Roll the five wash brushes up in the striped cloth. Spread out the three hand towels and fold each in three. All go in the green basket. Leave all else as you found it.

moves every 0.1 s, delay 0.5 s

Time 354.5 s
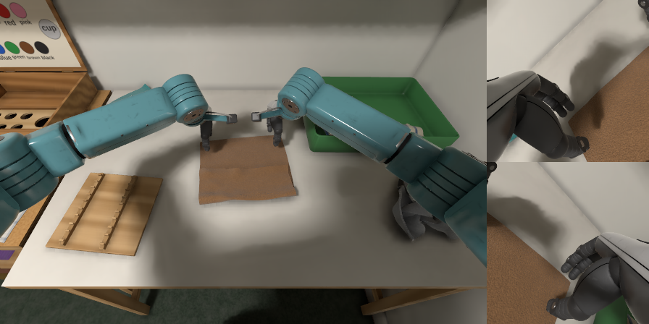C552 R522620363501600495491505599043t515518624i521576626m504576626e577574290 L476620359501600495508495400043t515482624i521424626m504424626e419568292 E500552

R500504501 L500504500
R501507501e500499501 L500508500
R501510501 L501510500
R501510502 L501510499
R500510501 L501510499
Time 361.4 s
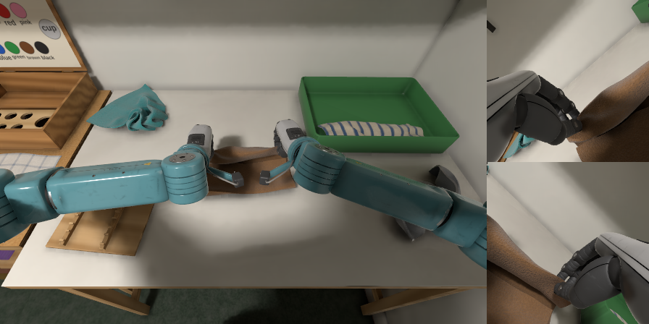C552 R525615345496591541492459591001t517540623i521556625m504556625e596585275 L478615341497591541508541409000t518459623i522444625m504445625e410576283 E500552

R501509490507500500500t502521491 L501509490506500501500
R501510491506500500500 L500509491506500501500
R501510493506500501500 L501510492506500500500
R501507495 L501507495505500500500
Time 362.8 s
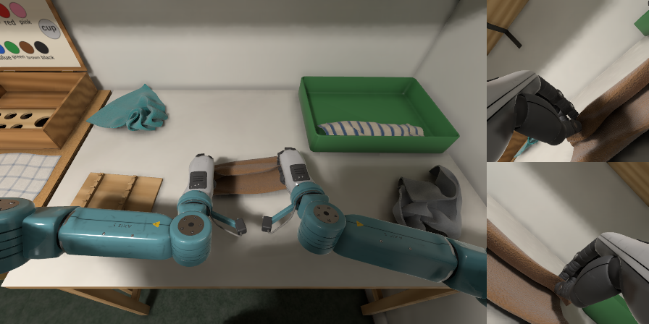C552 R525621335495580560493440579000t517541623i519557625m504556625e599594262 L479621331495580560507560421000t517459623i521444626m504445624e411585277 E500552

R500499498t499493500i500506500m500506500 L500499498499500500500t500507500i500494500m500494500
R500498498t500499500i500502500m500502500 L500498498t500501500i500499500m500499500
R501498498498500500500t501495500i500507500m500507500e502496504 L500498497497500500500t500506500i500494500m500494500
R501497498495500499500t501499500i500502500m500502500 L500497497495500499500t500501500i500499500m500499500
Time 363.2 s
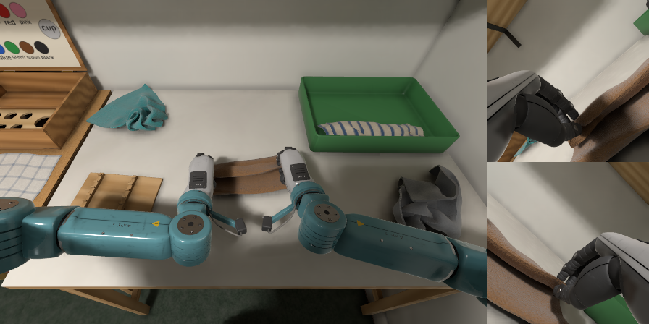C552 R526621335495580560493440580006t516537624i521558625m504558625e599594262 L479621331495580559507560420004t515462624i521443626m504443625e411585277 E500552

R500496497494500499500t500494500i500506500m500506500 L501496497494500499500t500506500i500494500m500494500
R500495496494500499500t500498500i500501500m500501500 L500495496494500500500t500501500i500499500m500499500
R500494496494500500500t500493500i500506500m500506500 L500494496494500500500t500506500i500494500m500495500
R500493496493500500500t500499500i500501500m500501500 L500494496494500499500t500501500i500499500m500500499e499493504
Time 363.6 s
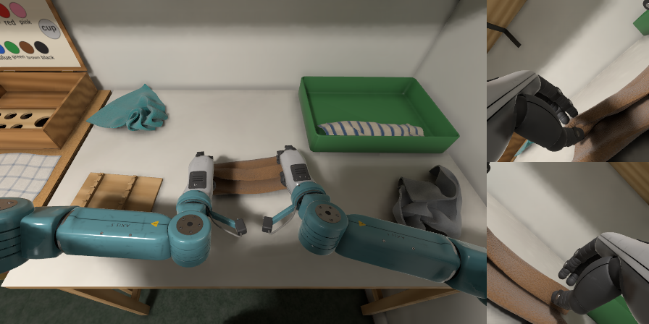C552 R526620334495581559493441581019t515530624i521563625m504564625e600593262 L479620330495581558507559419017t515469624i521438626m504437626e410585277 E500552

R501493496491500499500t500494500i500506500m500506500 L501493496492500499500t500506500i500494500m500494500
R501493497490500499500t500499500i500501500m500501500 L501493497490500499500t500501500i500499500m500499500
R500493497489500499500t500493500i500506500m500506500 L500493497488500499500t501506500i500494500m500494500
R500492497488500499500t500499500i500501500m500501500 L500492497488500499500t501501500i500499500m500499500
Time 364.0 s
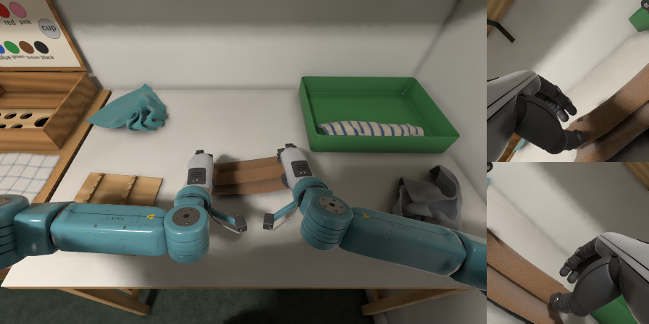C552 R526619332496586552493448585028t515525624i521568625m504568625e600591264 L479619328496586551507551414025t515473624i521433626m504433626e410584278 E500552

R500491497488500499500t500494500i500506500m500506500 L500491498488500499500t500506500i500494500m500494500
R500491498488500499500t500499500i500501500m500501500 L501491498488500499500t500501500i500499500m500499500
R500491498488500499500t500494500i500506500m500506500 L500491497488500499500t500506500i500494500m500494500
R500491498489500499500t500494500i500506500m500506500 L500491497489500499500t500508500i500493500m500492500
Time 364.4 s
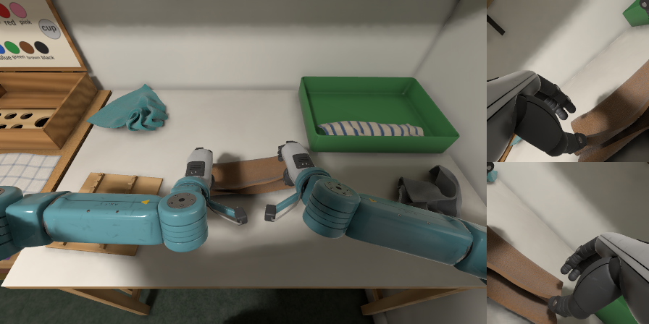C552 R526616330497592540492460591037t515521624i521573625m504573625e600589267 L480616326497592540508540409033t515477624i521429626m504429625e409582280 E500552

R500494498492500499500 L500493499493500500500m500493500
R500497499 L500497500497500500500
hold
hold
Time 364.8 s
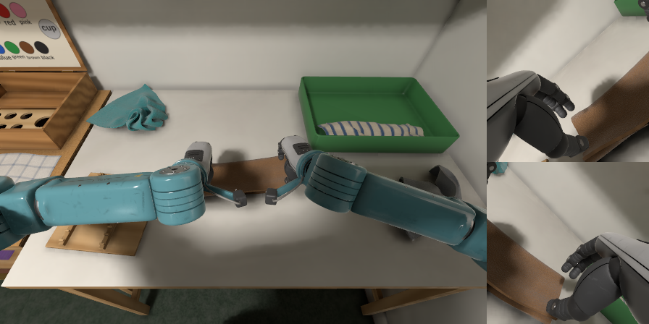C552 R526613328498597523492477597045t515517624i521577625m504577625e599586271 L480613324499597523508523403042t515481625i521425626m504425625e409579281 E500552

R500511503e501500499 L500512502499500500500
R500522505499500500500 L500522504
R500525505498500500500 L499524505498500500500e499505496
R499521503498500500500 L499521504e500503497
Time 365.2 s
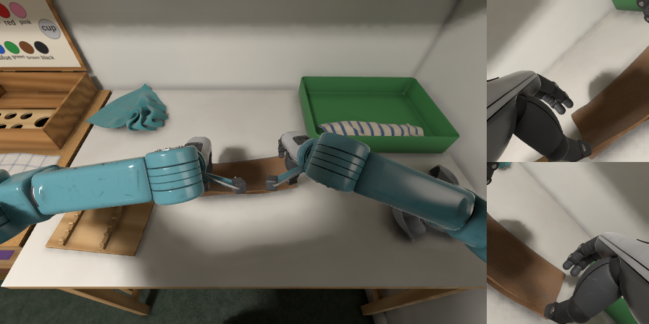C552 R526611327499599514492486599057t515511624i521583625m504583625e597584275 L480610323499599514508514401056t515489625i521418626m504417625e410577283 E500552

R500516502 L499517502
R500514501 L500514501500500500500
R500513500 L500512500
R500511500 L500511500
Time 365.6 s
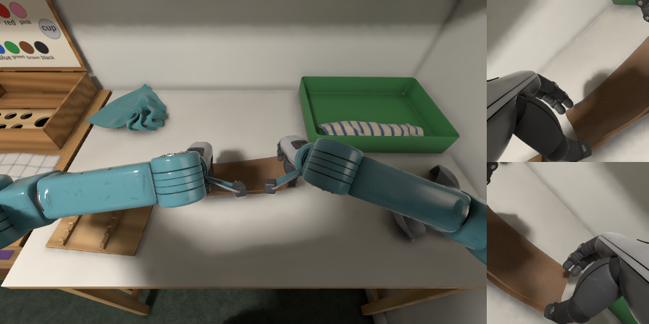C552 R526616329499599513491487599057t515511624i521583625m504583625e597584274 L480616324499599513508513401056t515489625i521418626m504417625e410579282 E500552

R500509500 L500510500
R500509500 L500509500
R500506501 L500507500
R500504501 L500505500
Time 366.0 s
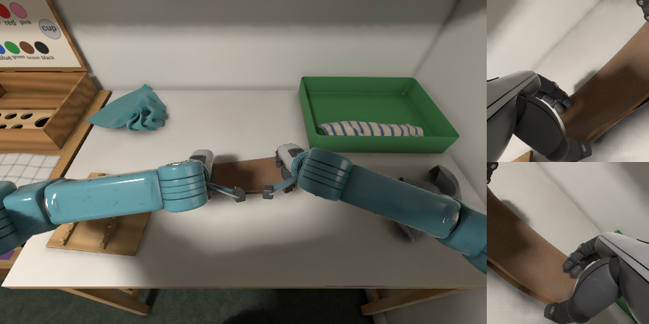C552 R526624329499599511492489599057t515511624i521583625m504583625e597587272 L479624325499599511508512401056t515489625i521418626m504417625e410580281 E500552

hold
hold
Rm501500500
hold
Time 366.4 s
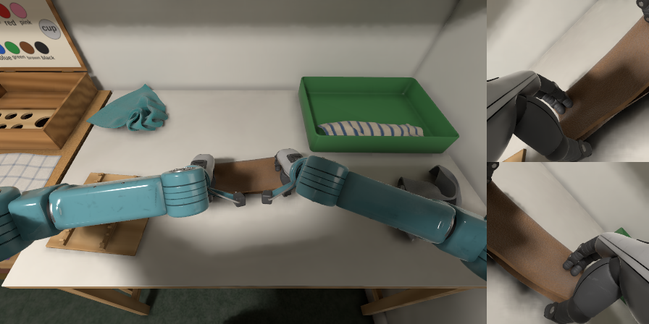C552 R526627330499599512492488599057t515511624i521583625m504583625e596588271 L479627326499599512508512401057t515489625i521417626m504417625e410582279 E500552

Rt501502500i500498500m500498500 Lt500498500i500502500m500502501
Rt501506500i500497500m500499500 Lt501494500m500501500
Rt500502500i500498500m500498500 Lt500496500m500502500
Rt500503500i500497500 Lt500496500i500502500
R500501499500500500500t500512499i500491500m500495500 Lt500490499i500507500m500504500
Rt501522496i499485498m500492499 L500502499500500500500t500498500i500505500m500505500
Rt502525494i499482497m500490499 Lt500498500i500505500
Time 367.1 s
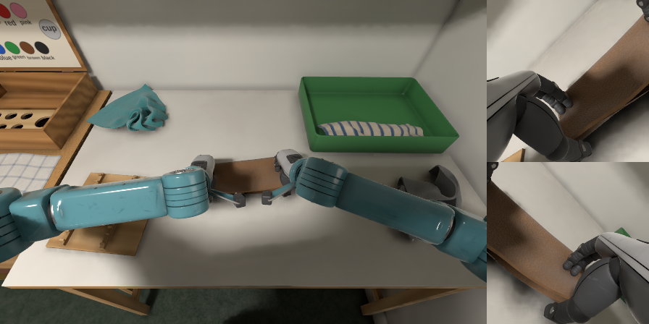C552 R526628330499599512492488599055t515512624i521582625m504582625e596589271 L479628326499599512508512401055t515488624i521418626m504418625e410582279 E500552

Rt502519495i500484497m500489499 Li500504499m500505500
R500502499500500500500t500509498 Lt500498500i500506500m500505500
Rt499500501i500495500m500495500 Lm500505500
Rt499498501i500497500m500497500 L500502499500500500500t500496500i500505500m500505500
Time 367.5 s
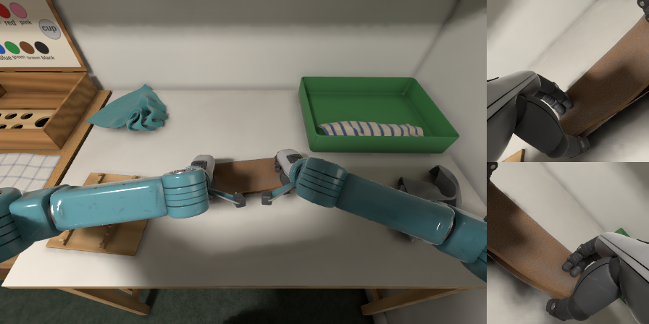C552 R526628330499599513492487599043t515521624i521577625m504580625e596589271 L479628326499599513508513401045t515480624i521421626m504419625e410582279 E500552

Rt499496502i500499501m500498501 Li500505500m500505500
R501502500500500500500t499493503i500502501m500499501 Lt500496500i500506500m500505500
Rt499490503i500504501 Lt500495500m500505500
Rt499494502i500502501m500499501 Lt500495500i500507499m500505500
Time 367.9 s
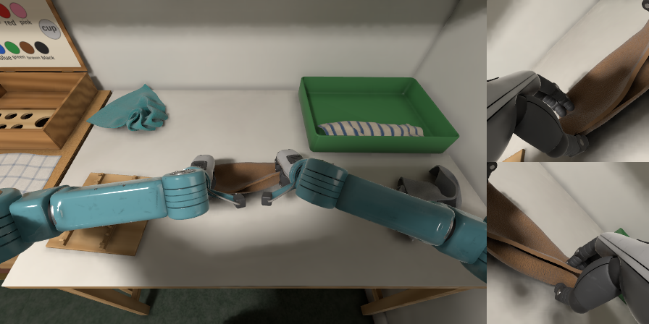C552 R526628330499599513492487599012t517539620i521564623m504569624e596589271 L479628326499599513508513401041t515480624i521425626m504424625e410583279 E500552

R500502499500500500500t500501500i500501500m500500501 Lt500495500m500505500
Rt500508498i500497499m500498499 L500503499500500500500t500494499i500507499m500505500
Rt501516495i500492498m500496498 Lm500505500
R501502500500500500500t502521493i500487497m500493498 Lt500494500i500506500m500505500
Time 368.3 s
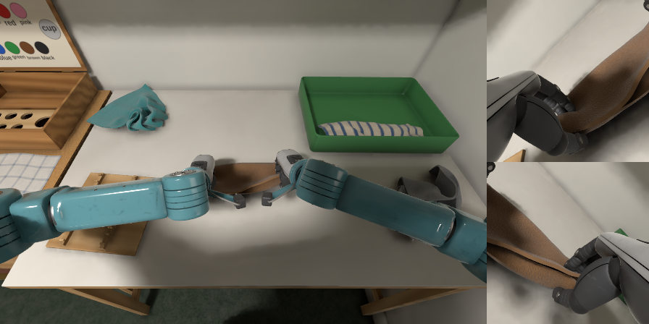C552 R526628330498599514492486599018t516533623i521563624m504568625e597589270 L480627326499599514508514401034t515478625i521429626m504428625e410583279 E500552

Rt502519493i500487496m500493498 L499504498i500505500m500505500
Rt502518493 Li500506500m500505500
R500502499500500499500i499487495m500494498 Lt499493499i500506499m500505500
Rt501518492 L499504499500500501500t499492499i500503499m500505500
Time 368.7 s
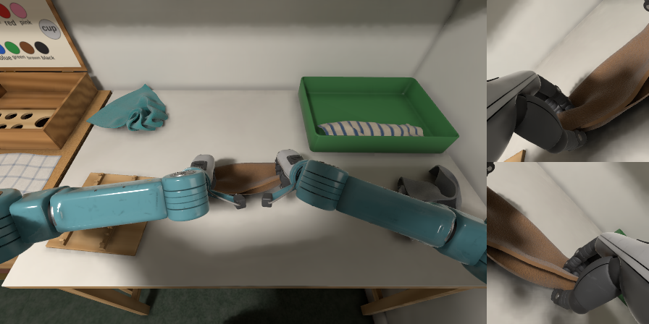C552 R526627330498599514492485599017t516533623i521563624m504567625e597589270 L480627326499599515508515402025t515473625i521433626m504432625e410583279 E500552

R500502500500500500500i499486495 Lt500494499i500505499m500501500
Rt501519492 Lt501485495i499511497m500504498
R501502500500500500500m501494498 Lt502475491i499518494m500508497
Lt502472488i499520492m500509496
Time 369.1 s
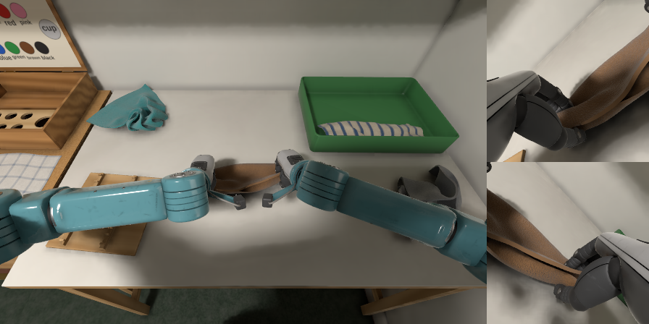C552 R526628330498599515492485598008t517539622i521561624m504563624e597589270 L480627326500599515508515402020t516472625i521437626m504436625e410583279 E500552

Lt502474490
Lt502475490
Li498517493
hold
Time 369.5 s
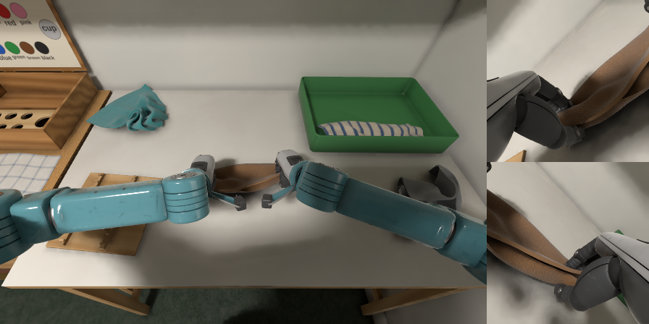C552 R526628330498599516492484598008t516539622i521561624m504563624e597589270 L480627326499599516508516402014t516467625i521439626m504438625e410583279 E500552

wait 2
R500494501500500500500 L499496500500500500500
R500486502501500500500 L499488502
R501480504i499485495 L499482504501500501500i499518493m501507498e499491507
R501478506501500500500 L500478506e500489508
R501476510501499500500 L500476509501498500500e503489509
R502474514502498500500m500494498 L502474512502498500500t502475490m500507497
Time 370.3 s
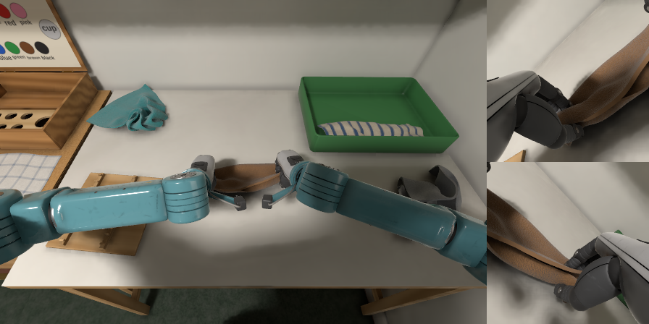C552 R526628330498599516492484598007t516539622i521561624m505563624e597589270 L480627326499599516508516402009t516465624i521441625m504440624e410583279 E500552

R504472519502498500500e503483513 L504472515502498500500
R505472523501498500500 L505472519501498500500
R506475525501497500500t502520492 L506475521501497501500t502474489
R506479526502497500500 L507479522502497501500i499519492
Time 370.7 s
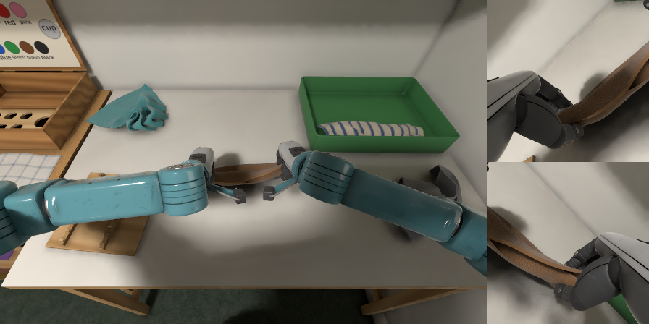C552 R526620331498598517492483598007t516539622i521561625m505562624e597587272 L480620327499599517508517402009t516465624i521441625m504441624e410580281 E500552

R507484526502498501500 L506484522
R506487526501498501500i500484494m500494498 L506488522501498500500
R506490527501498500500 L507489523501498500500e513490509
R506490528501498500500m500493498 L507490524502498500500e513489509
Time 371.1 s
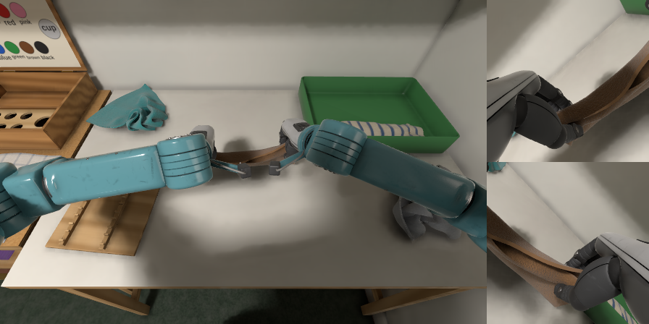C552 R527608339498598519489481597007t516539622i521561625m505562624e598580277 L481608334498598519511519403009t516465624i521441626m504441624e413575286 E500552

R507491529502498500500 L507491524502498500500
R507491529502497500500t501520491 L507491525502498500500
R507491530501497501500i498483494 L508492526501498500500
R508492531501498501500 L509493527501497500500i497518493
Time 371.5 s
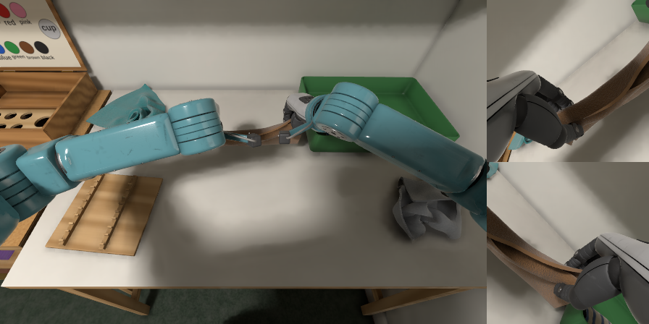C552 R530601350497598521485479597007t517540623i521561625m505562624e598576280 L484601343497598521515521403009t516465624i523441626m504441624e419571290 E500552

R508494532502498500500 L509494528502498500500
R508495532502498500500t501521491m500493497e491488510 L509494529502498500500
R509496533501498500500 L509495530502498500500i498519492
R509496535502498500500 L510496531502498500500m501508497
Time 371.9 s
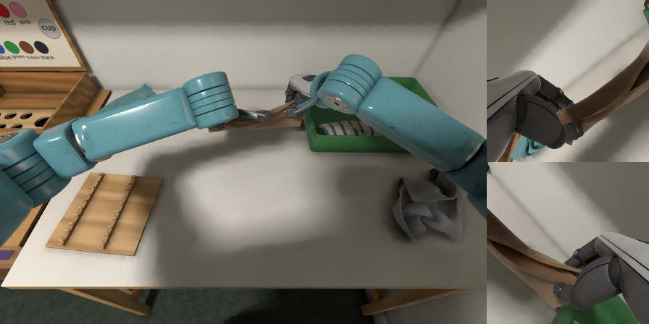C552 R533597362496597522482477596007t518539623i522561625m504561625e596572284 L487597354496597522518523404009t516465624i523441626m504441624e425567293 E500552

R510497536502498501500 L510498533502498500500
R509498534502498501500 L509499531501498500500
R506499521 L506499519501499500500
R502500507 L503499507
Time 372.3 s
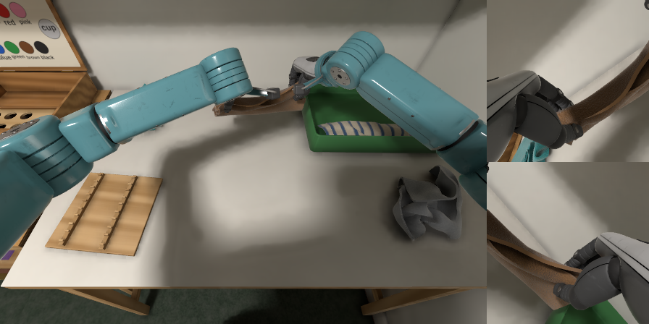C552 R536594376495597523479476595007t517539623i521561625m504561625e592567288 L491594366495597523521524405009t515465624i522441626m504441624e434564296 E500552

L500500501
R500500500 Le499497501
hold
hold
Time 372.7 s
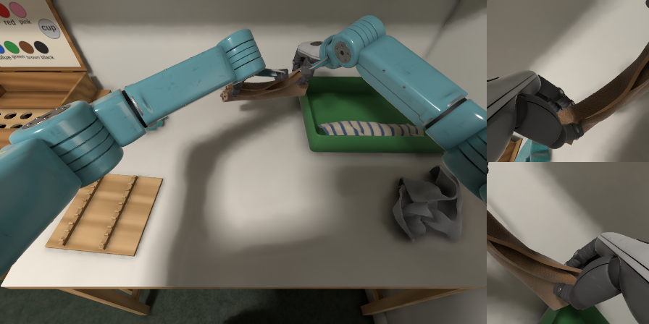C552 R540593391493597525476474594007t517539623i521561625m504561624e584562293 L495593379494597524524525406009t516465624i524442626m505441625e447559297 E500552

hold
hold
hold
hold
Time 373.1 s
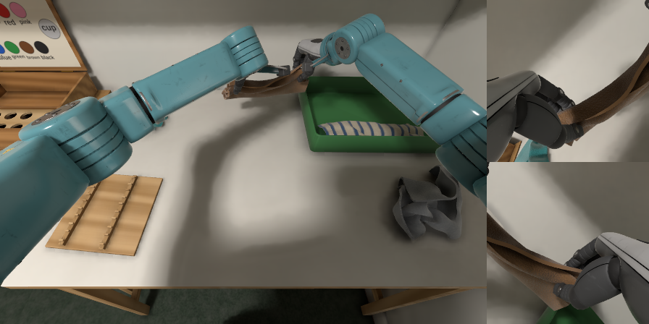C552 R540593393493596525476474593007t517539623i521561625m504561624e582561294 L495593381494597525524526406009t516465624i524442626m505441625e449558298 E500552

hold
hold
hold
B505496494
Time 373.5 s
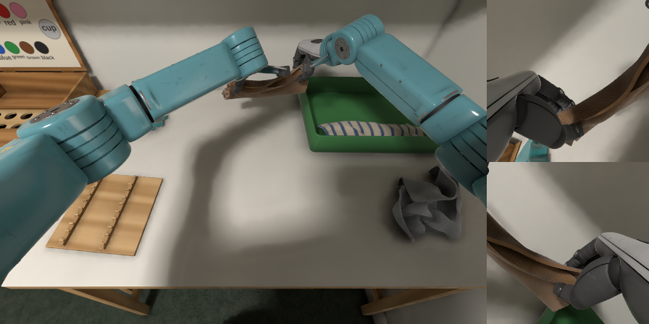C552 R540593393493596525476474593007t517539623i521561625m504561624e582561294 L495593381494597525524526406009t516465624i524442626m505441625e449558298 E500552

B515488480
B526479463
L504502502500500501500 B536471451
B541466444
B540466444
L500499500 B535470451
B526478463
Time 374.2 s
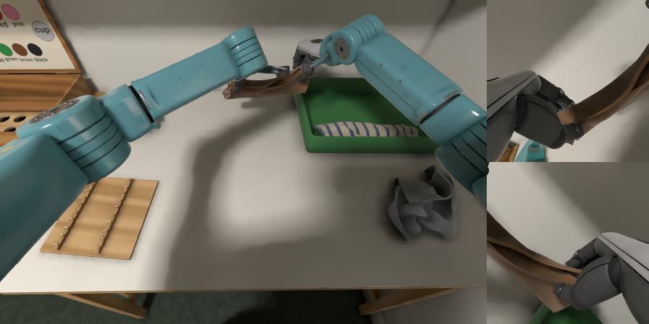C551 R541592393494596526476473593007t517539623i521561625m504561624e583561295 L496593381494597525525526407009t516465624i524442626m505441625e449558299 E500552

B514488480
R498498498500500499500i499483493
hold
hold
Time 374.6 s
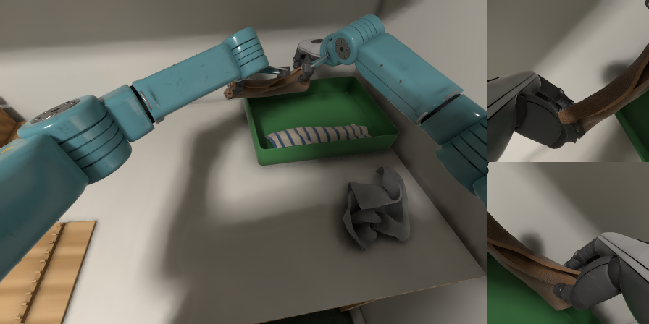C552 R540593393493596525476474593007t516539623i521561625m504561625e582561293 L495594381493597525524526407008t518465624i524442626m505442625e449558297 E500552

R501501501
hold
hold
hold
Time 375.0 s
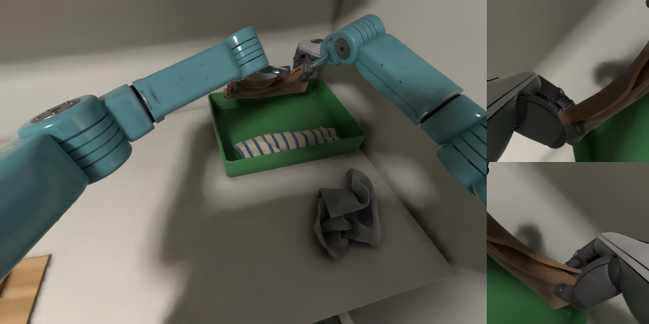C552 R540593393493597525476474593006t516539623i521561625m504561625e582561294 L495593381493597525525526407008t518465624i524442626m505442625e448557297 E500552

hold
R501508505501500500500 L501508505501500500500
R501516509502500500500 L501516509502500501500e508501499
R501520510502500501500 L502520510502500501500e510499499
